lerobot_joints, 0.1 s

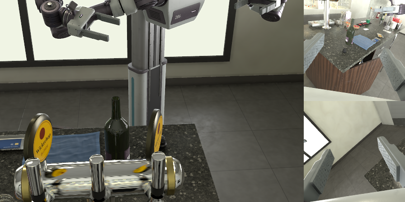R joints 122 133 -72 106 -66 48 -94, 266 -540 408, 90 43 -10, 38 -88 -29, 80. L joints 52 41 -23 123 -53 22 -100, 436 14 400, 1 -100 -7, -100 0 -7, 104. Torso joints 862. Camera 1294 -1376 938, -60 60 -52, 70 71 2
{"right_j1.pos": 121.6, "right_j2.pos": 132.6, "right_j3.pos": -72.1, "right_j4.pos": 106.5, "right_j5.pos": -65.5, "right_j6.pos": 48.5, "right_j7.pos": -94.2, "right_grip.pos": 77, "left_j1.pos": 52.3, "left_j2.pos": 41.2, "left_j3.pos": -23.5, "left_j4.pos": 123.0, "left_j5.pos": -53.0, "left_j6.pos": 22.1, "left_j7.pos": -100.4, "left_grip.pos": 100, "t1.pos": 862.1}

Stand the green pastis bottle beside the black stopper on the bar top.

{"right_j1.pos": 116.9, "right_j2.pos": 128.5, "right_j3.pos": -74.1, "right_j4.pos": 103.4, "right_j5.pos": -64.3, "right_j6.pos": 41.5, "right_j7.pos": -98.1, "right_grip.pos": 58, "left_j1.pos": 51.6, "left_j2.pos": 36.7, "left_j3.pos": -27.8, "left_j4.pos": 125.0, "left_j5.pos": -53.3, "left_j6.pos": 14.3, "left_j7.pos": -101.2, "left_grip.pos": 100, "t1.pos": 862.0}
